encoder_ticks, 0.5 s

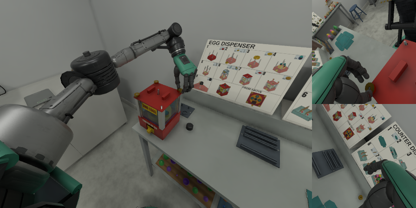R joints 160 95 -130 104 94 -76 -4, 458 -442 1086, -1 1 -100, 96 26 -1, 96, tips 15 -12 123, 24 106 124, 6 106 126, -10 41 66, -22 39 60. L joints 100 23 -82 47 122 -102 -94, 566 124 1031, 2 1 -100, 57 82 2, 24, tips 16 -29 124, 24 -68 126, 6 -67 125, -10 -41 65, -22 -40 59. Torso joints 248. Base. Head 25 34. Camera 132 35 1309, 68 35 -65, 42 -91 -5
3863,3125,564,3231,3121,1184,2007,96,15,-12,123,24,106,124,6,106,126,-10,41,66,-22,39,60,3182,2305,1110,2580,3436,885,974,24,16,-29,124,24,-68,126,6,-67,125,-10,-41,65,-22,-40,59,248,0,0,2048,2330,2438

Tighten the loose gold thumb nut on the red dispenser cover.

3864,3127,565,3231,3121,1182,2006,96,15,-12,123,24,106,124,6,106,126,-10,41,65,-21,39,60,3216,2580,1038,3036,3289,1346,1729,30,15,-24,124,24,-68,126,6,-68,125,-10,-41,65,-22,-39,59,247,0,0,2048,2329,2439
